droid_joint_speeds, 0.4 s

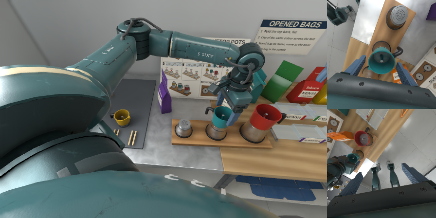R joints 121 17 -99 77 -62 98 -121, 478 -54 376, 0 0 -100, 0 -100 0, 110. L joints 89 36 -94 94 -92 85 -159, 489 147 147, 1 0 -100, 61 79 1, 86. Torso joints 389. Base. Head 45 47. Camera 86 56 537, 48 48 -73, 71 -71 0

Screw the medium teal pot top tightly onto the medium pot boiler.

[0.00, 0.00, 0.00, 0.00, 0.00, 0.00, 0.00, 0.00, 0.03, 0.01, 0.06, 0.00, 0.04, 0.07, 1.32, 0.22, 0.000, 0.000, 0.000, 0.000, 0.00, 0.00]
